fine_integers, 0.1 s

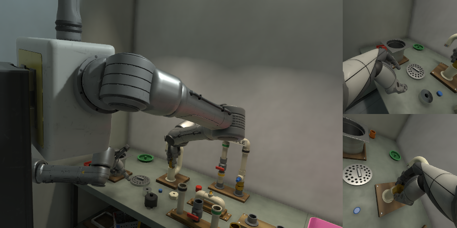R 611 155 109, -1 -1 -100, 44 90 -1, 23, tips 15 30 133, 26 68 135, 7 70 135, -11 46 60. L 371 195 91, 63 -8 -77, -12 -99 0, 33, tips 13 -17 134, 16 -85 136, 7 -47 80, -11 -44 71. Base. Camera -202 -706 633, 65 72 -23, 75 -65 9
61105,15528,10851,-7093,-30551,149,2275,1523,2993,13350,2602,6808,13543,709,6969,13493,-1076,4630,5986,37140,19543,9106,29125,-1732,10429,3307,1300,-1667,13415,1597,-8490,13571,688,-4697,8020,-1060,-4364,7082,0,0,0

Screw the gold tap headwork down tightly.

61159,15491,10755,-12617,-28782,99,770,1025,4893,12821,2467,5929,13236,678,5982,13131,-1074,4633,5979,37144,19504,9112,29130,-1728,10436,3288,1294,-1755,13412,1596,-8503,13572,617,-4655,7998,-1064,-4407,7020,0,-15,1
